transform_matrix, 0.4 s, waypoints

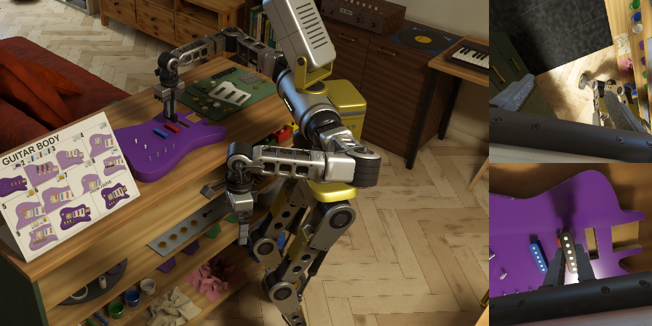R 447 -362 103, 1 -1 -100, -82 -57 0, 17. L 379 432 236, 0 0 -100, 0 -100 0, 110. Base. Camera 648 1440 1189, -22 -78 -59, -97 24 4
right matrix: 0.571 -0.821 0.006 0.447 -0.821 -0.571 -0.008 -0.362 0.010 0.000 -1.000 0.103; gripper: 0.017
left matrix: 1.000 0.001 0.000 0.379 0.001 -1.000 0.000 0.432 0.000 0.000 -1.000 0.236; gripper: 0.110
base: 0.000 0.000 0.000

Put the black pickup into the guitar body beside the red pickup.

right matrix: 0.571 -0.821 -0.001 0.402 -0.821 -0.571 -0.006 -0.368 0.004 0.004 -1.000 0.097; gripper: 0.000
